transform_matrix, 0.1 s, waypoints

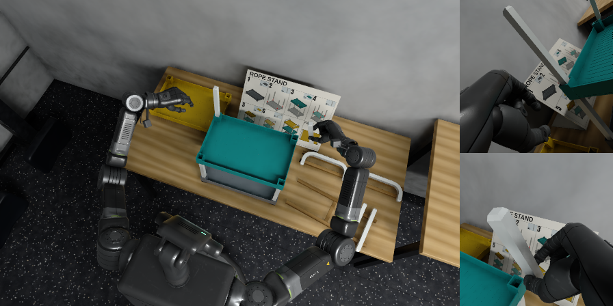R 683 -250 359, 1 66 -76, 97 17 16, 4, tips 16 33 124, 16 59 125, 7 45 63, -10 43 56, -22 42 51. L 661 250 305, 32 -39 -86, -52 69 -50, 12, tips 15 -28 124, 15 -66 125, 6 -44 74, -10 -40 66, -22 -39 60. Base. Camera 51 -157 1437, 39 14 -91, 34 -94 0
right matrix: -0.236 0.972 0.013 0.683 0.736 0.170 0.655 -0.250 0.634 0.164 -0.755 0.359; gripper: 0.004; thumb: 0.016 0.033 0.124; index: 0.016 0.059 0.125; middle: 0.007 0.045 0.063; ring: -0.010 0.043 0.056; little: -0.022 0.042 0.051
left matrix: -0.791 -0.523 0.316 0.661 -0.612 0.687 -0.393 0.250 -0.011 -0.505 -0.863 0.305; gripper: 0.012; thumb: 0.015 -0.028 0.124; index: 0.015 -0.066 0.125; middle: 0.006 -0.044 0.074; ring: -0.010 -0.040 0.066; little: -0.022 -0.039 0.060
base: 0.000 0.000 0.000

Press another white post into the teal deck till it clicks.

right matrix: -0.054 0.998 0.012 0.692 0.628 0.024 0.778 -0.210 0.776 0.049 -0.628 0.397; gripper: 0.000; thumb: 0.016 0.044 0.121; index: 0.018 0.049 0.122
left matrix: -0.791 -0.523 0.316 0.661 -0.611 0.687 -0.393 0.250 -0.012 -0.504 -0.863 0.305; thumb: 0.015 -0.027 0.124; middle: 0.006 -0.043 0.073; ring: -0.010 -0.041 0.065; little: -0.021 -0.039 0.060
base: 0.000 0.001 0.000
